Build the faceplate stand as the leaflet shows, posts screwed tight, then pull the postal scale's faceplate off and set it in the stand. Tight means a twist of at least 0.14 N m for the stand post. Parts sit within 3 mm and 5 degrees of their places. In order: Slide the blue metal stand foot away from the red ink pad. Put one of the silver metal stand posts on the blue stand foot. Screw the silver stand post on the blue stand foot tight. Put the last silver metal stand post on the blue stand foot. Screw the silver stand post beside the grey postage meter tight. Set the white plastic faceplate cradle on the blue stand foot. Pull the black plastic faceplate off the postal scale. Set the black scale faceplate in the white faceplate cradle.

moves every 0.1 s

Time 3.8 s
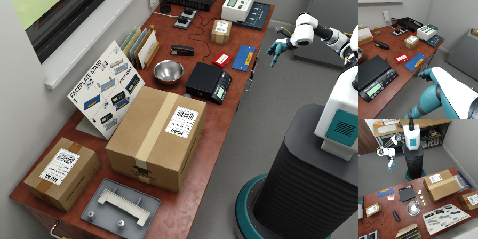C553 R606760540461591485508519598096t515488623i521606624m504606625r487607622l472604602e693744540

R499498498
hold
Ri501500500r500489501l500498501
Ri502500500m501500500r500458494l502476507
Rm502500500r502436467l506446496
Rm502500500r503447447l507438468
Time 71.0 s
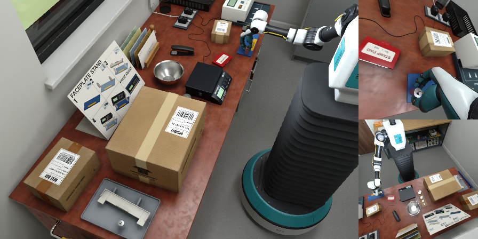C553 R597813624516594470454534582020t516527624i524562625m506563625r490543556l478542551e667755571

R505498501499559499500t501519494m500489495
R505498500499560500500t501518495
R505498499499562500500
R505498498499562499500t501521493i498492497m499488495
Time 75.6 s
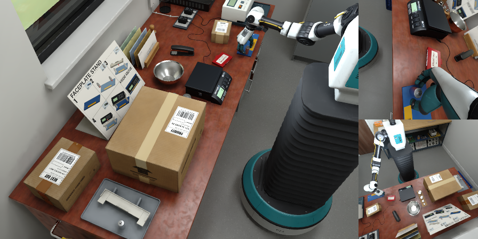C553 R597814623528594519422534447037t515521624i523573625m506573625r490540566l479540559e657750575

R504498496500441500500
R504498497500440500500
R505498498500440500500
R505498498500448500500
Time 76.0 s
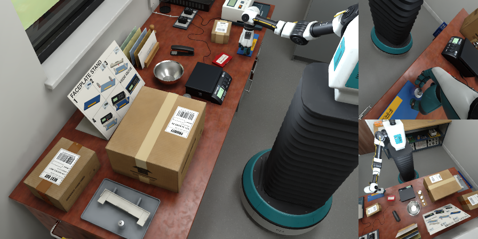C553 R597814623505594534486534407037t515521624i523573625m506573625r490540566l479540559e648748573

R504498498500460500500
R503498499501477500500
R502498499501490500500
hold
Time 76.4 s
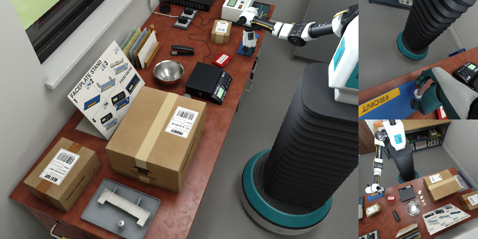C553 R598814623491594533522534409037t515521624i523573625m506573625r490540566l479540559e646748572

hold
Rt500503500i500498500m500497500
Rt500504500i500497500m500496500
hold
Rt500503500i500497500m501496500
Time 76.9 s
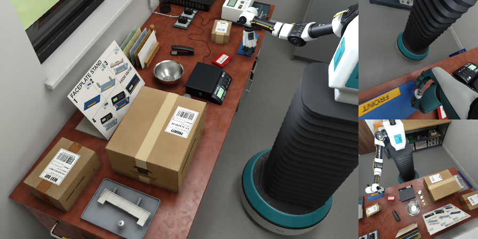C553 R598814623491594533523534409031t515524624i523571625m506569625r490540566l479540559e646748572

Rt500503500i500497500m501496500
Rt500503500m500496500
Rt500499500i500497500m500496500
Ri500497500m500496500
Rm500496500
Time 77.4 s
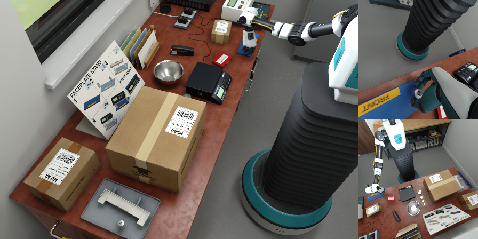C553 R598814623491594533522534409026t515525624i523567625m506565625r490540566l479540559e646748572

Ri500497500m500501500
Ri500497501
hold
Ri500496500
Ri500498500
Rt500509499i500495499m500496499r500500499
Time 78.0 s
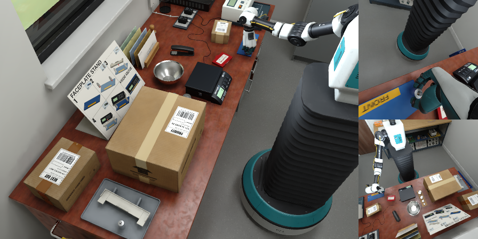C553 R598814623491594533522534409025t515524624i524563626m506565625r490540566l479540559e646748572

Rt501516496i499492497m499493497r500500497l500500497
R500498499500501500500t501512497i499494497m500495498
R500498499500510500500t501513497i499493498m500494498r500500497l501500497
R499497498500522500500t501515496i499492497m500492497r500500497l501501498
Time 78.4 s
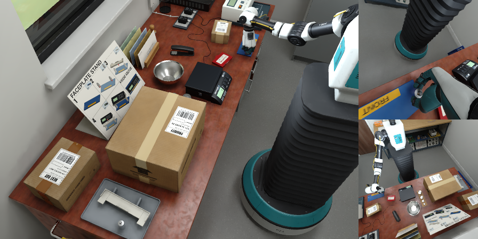C553 R598814623495594534514534407021t515527624i524562625m507564625r490540563l479540556e646748572

R498498499500538500500t502517495l501501498
R497498499500551500500t502518495i498490497m499490496r500500497l500500498
R496498500501558500500r500500497l500500498
R496498501501560500500t503520494i498489497m499488496l500500498
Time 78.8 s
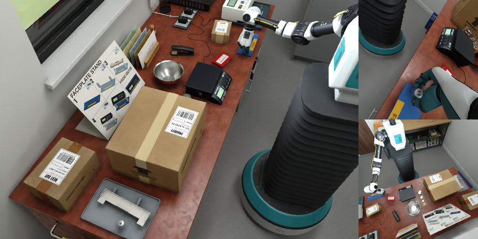C553 R597814623518594529451534420020t515527624i524561625m506564625r490540559l479540553e651748574

R497498502501559501500t503524492i498488496m499487495r500501497l500501498
R498498503501558501500t503520494i498490496m500489496l500501498
R499498504500556500500t502520494
R500498504500557500500t502523493i498488496m500488495r500501499l500501499
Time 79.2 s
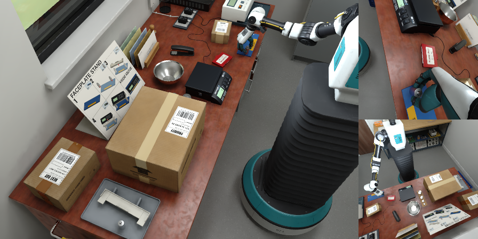C553 R597814623533594506408534479020t516527624i524561625m506564625r490541557l478541551e660751575

R501498504501557499500t502520494i498489497m499489496
R502498503501556499500t502523493i498488496m499488495r500502499
R502498503500556499500t502525491i497486495m499486494
R503498503500557500500
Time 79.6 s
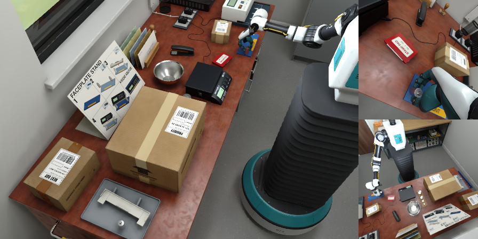C553 R597814624528594481420534550020t516528624i524561625m506564625r490542556l478542551e666754573

R504498503500556499500t502522493i497488496m500487495r499501499
R505498502500557499500t501517495i498490497m500490496
R505498501499558499500t501521493i498489496m500489495
R505498500499560499500i498488496
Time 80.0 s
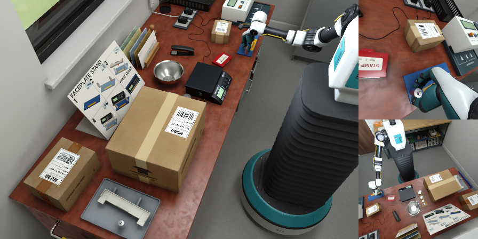C553 R597814624506594466480534592020t516527624i524561626m506563625r489543556l478542551e666757569

R506498500499561499500t501520494i497489496
R506498498499562499500t501518495i498491497m500490496
R505498497499562499500t501519494i498490496
R505498496499562500500t501521493
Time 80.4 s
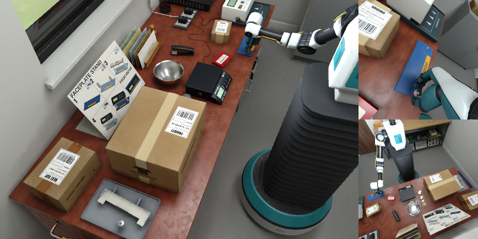C553 R598814624479594473557534575020t515527624i524560625m506563625r489543556l478542551e659757566

R504498496499563500500t501519494i498491497
R503498495499562500500
R502498494499561500500t502520494
R501498495500552500500t502519494
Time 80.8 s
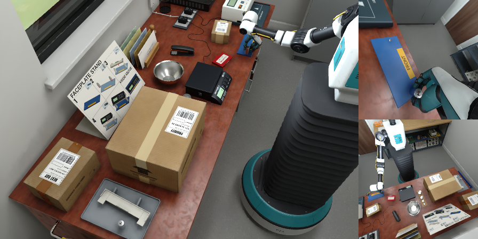C553 R599814624466594498594534506020t515527624i524560625m507563625r489543556l478542551e650755566

R501498496500540500500
R500498497500523501500
R501498498500510501500
hold
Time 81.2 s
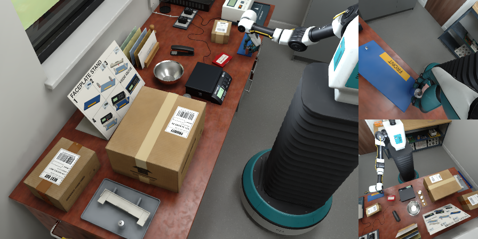C553 R599814623467594508592534479020t515527624i524560625m506563625r489543556l478542551e647753567

hold
Rt503516496i498493498m499492497
Rt501507499i499497499m500497499
Rt500499500i500501500m500501500
Rt500497500i500503500m501503500
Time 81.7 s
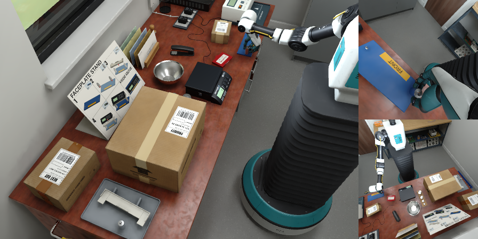C553 R599814623467594507592534479022t515526624i524561625m506563625r489543556l478542551e647753567

Rt500496500i500505500m500505500
Rt500492500i500512500m500509500r500499504l501498502
Rt500494500l500499503
Rt500498500r500498507l501498506
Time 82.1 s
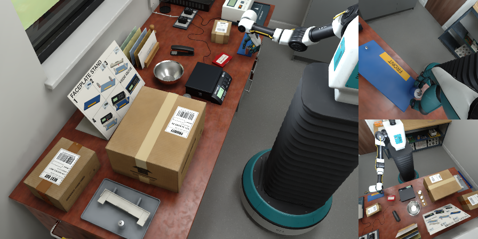C553 R599814623466594507592534480034t515520624i524569625m506570625r490542557l478541552e647753567

Ri499502500l500499504
Rt500502500r500500504
Rr500500502l500500502
R500498500500490500500r500500502
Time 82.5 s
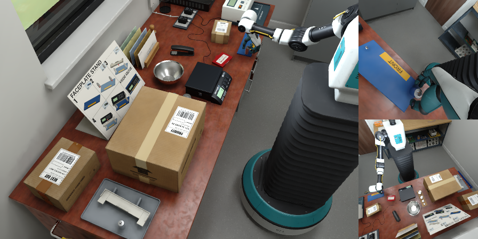C553 R599814623466594507592534480038t515520624i524573625m506573625r490541564l478540557e647753567

R500498501500478500500
R500498501500461500500r500500502l501500501
R501498502500448500500l501500501
R500498503500440500500r500499501
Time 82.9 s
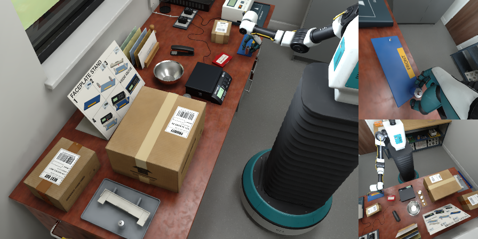C553 R598814624466594494593535515038t515520624i523573625m506573625r490541565l478540558e651755566

R499498503501438501500l500499501
R497498502501438501500
R497498501501438500500
R496498501500438500500
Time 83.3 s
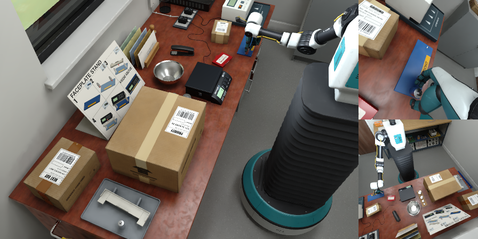C553 R598814624485594469541535585038t515520624i523573625m506573625r490540566l478539559e659757567

R496498500500438500500
R495498498500439500500
R496498497501441501500
R497498497501442501500
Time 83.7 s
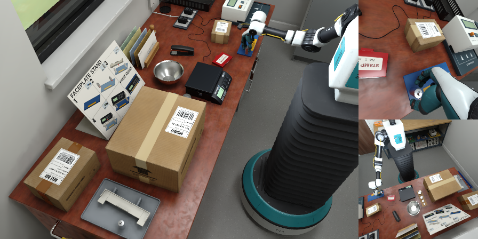C553 R597814624514594468463535586038t515520624i523573625m506573625r490540566l478539560e665756570

R498498497500443501500
R498498496500443500500
R498498495500444500500
R499499495500444500500
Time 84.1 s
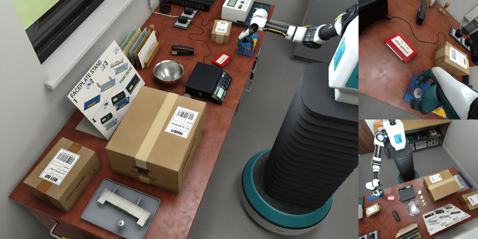C553 R597814624532594487413535534038t515520624i523573625m506573625r490540566l478539560e665753573

R500498495500443501500
R501498495500444501500
R502498495501444501500
R502498495501444500500
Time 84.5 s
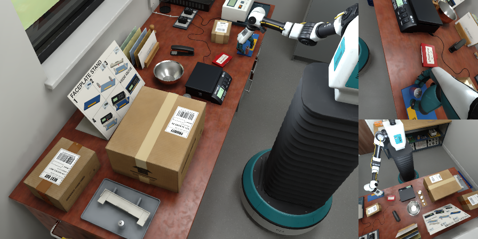C553 R597814623531594513413534463038t515520624i523573625m506573625r490540566l478539560e660751575

R503498495500442500500
R504498496500441500500
R505498497500440500500
R505498498500440500500
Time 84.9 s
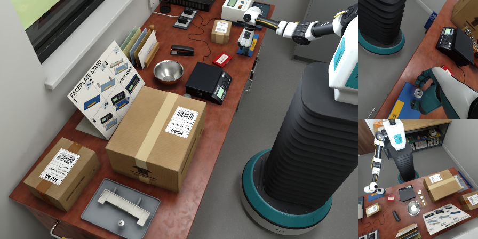C553 R597814623511594532468534412038t515520624i523573625m506573625r490540566l478539560e651749574

R504497498500448500500
R504498498501460499500
R503498499501477499500
R502498499500491500500
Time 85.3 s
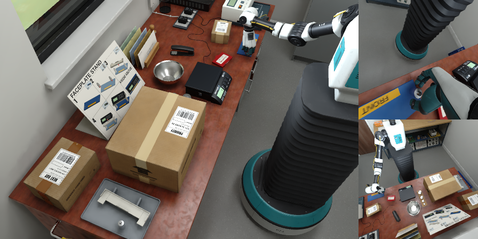C553 R598814622492594533521534408038t515520624i523573625m506573625r490540566l478539560e646748572

R501497500500498500500
hold
hold
Rt500505500i500495500m500496500
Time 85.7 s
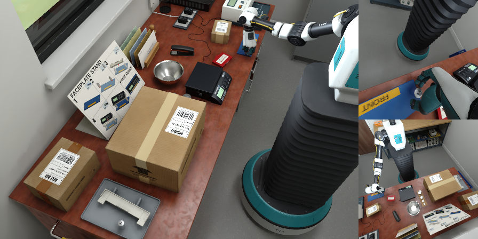C553 R598814623491594533523534409038t515520624i523573625m506573625r490540566l478539560e646748572

hold
Rt500505500i500495500m500496500
Rt500504500i500495500m500496500
Rt500504500i500495500m500496500
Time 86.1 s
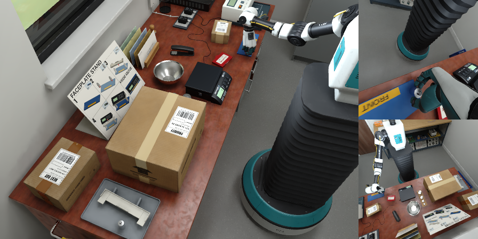C553 R598814623491594533523534409029t515525624i523568625m506569625r490540566l478539560e646748572

Rt500504500i500495500m500496500
Rt500499500i500494500m500496500
Ri500499500m500496501
Rm500495500
Rt500504499i500496499m500499499
Rt501514497i499491498m500496498r500501498l501501499
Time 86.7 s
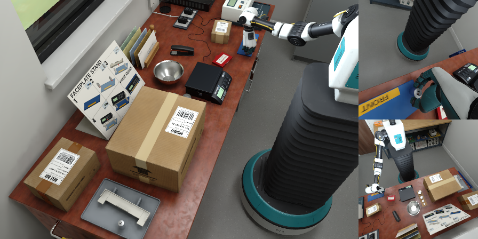C553 R598814623491594533523534409024t515525625i524564626m506563626r490540566l478539560e646748572

Rt502523493i498487496m499491495r500500497l501501497
R500498499500505500500t502521494i498489496m499491496
R500498499500516500500r500500497l501500497
R499498499501530500500t502521494i498489497m500490496r500500497l501500498
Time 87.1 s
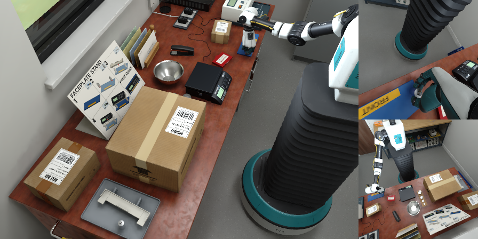C553 R598814623493594533519534408020t515527624i524562625m506563625r490540563l479540557e646748572

R498498499501545500500l500500498
R497498500501556500500r500500497l500500498
R497498501500560501500t504523492i498488495m500488495l500500498
R497498502501559501500t505527491i498486495m499486494r500501497l500501498
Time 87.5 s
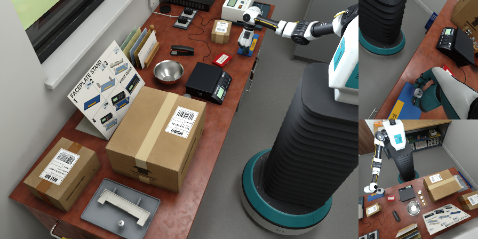C553 R597814623518594528451534420020t514527624i524561626m506564625r490540560l479540554e652749575

R498498502501558500500l500501498
R498498503501557500500r500501498
R499498503501557500500t504519494i498489496m500490496r500501498l500501498
R500498503501556500500
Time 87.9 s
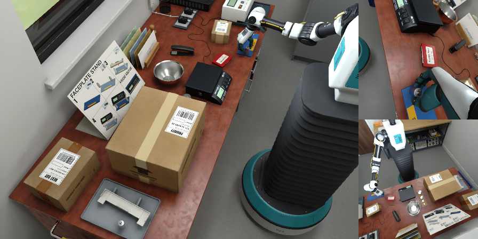C553 R597814623533594507408534479020t515528624i525561626m506563625r490541557l478541552e662751575

R501499503500555500500t503519494r500501499l500501499
R501498503500555500500t503520494i497489496r500502499
R502498502500555499500
R503498502500555499500
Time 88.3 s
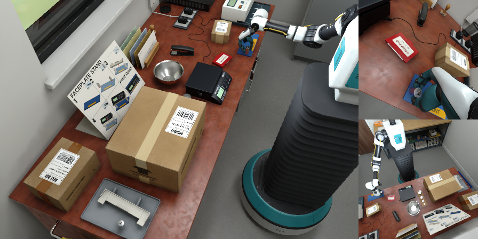C553 R597814624530594485415534540020t515528624i525562626m506563625r490542556l478542551e667754573

R503498502500557499500
R504498501500559499500
R504498501500560500500
R505498500499560500500t503522493i497487496m500490496
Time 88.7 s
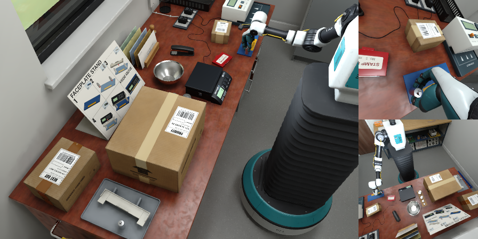C553 R598814624507594467479534592020t515527624i524562626m506563625r490543556l478542551e665757569

R505498499499561500500t503523493
R505498498499562499500t503525492i497486495m500489495
R505498497499563499500t503526491m500488495
R504498497499562500500t504527490i497485494m500487494
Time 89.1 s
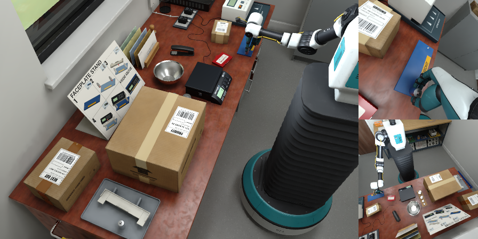C553 R598814624482594471547534581020t515527624i524561626m506563625r490543556l478542551e658757566

R504498496499562500500
R503498495499562500500i497486495
R502498495499558500500
R501498496500548501500
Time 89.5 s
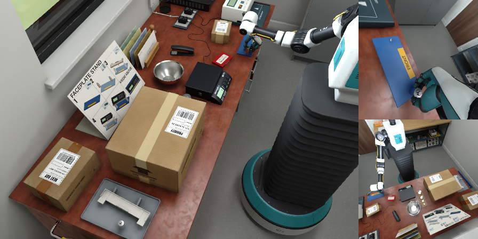C553 R599814623466594497594534508020t515527624i524561625m506563625r490543556l478542551e649754566

R501498497500533501500
R501498498500517501500
hold
R501498500500501501500
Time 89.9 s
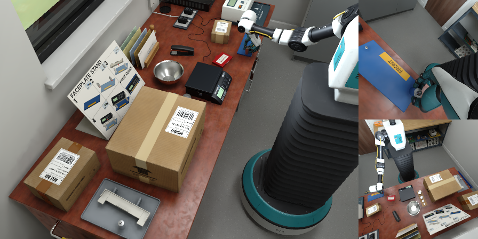C553 R598814623467594508592534480020t515527624i524561626m506563625r490543556l478542551e647753567

hold
Rt504525491i497487495m499489495
Rt502512497i499494498m500495498
Rt500499500i500501500m500501500
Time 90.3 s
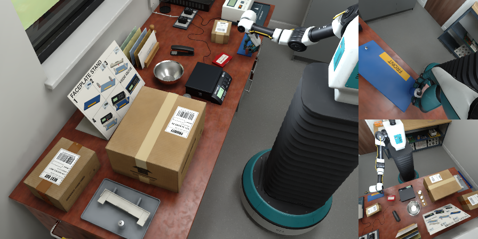C553 R598814623467594508592534479020t514527624i524561626m506563625r490543556l478542551e646753567

Rt500497500i500503500m501503500
Rt500496500i500505500m500505500
R501498499t501492500i500512500m500510501r500499502l500499501
Ri500510500m500508500r500498506l501498505
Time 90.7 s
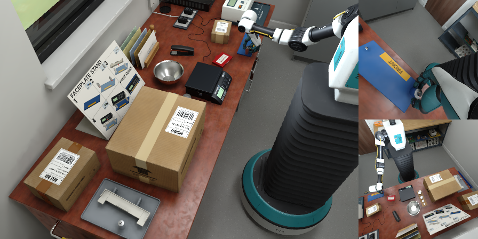C553 R599814624467594508592534479030t514522624i524567626m506568625r490543556l478542551e647753567

Rt501498500m500505500r500499504l500499504
Ri500501500r500497505l501498504
Rr500498504l501499504
Rl501499504
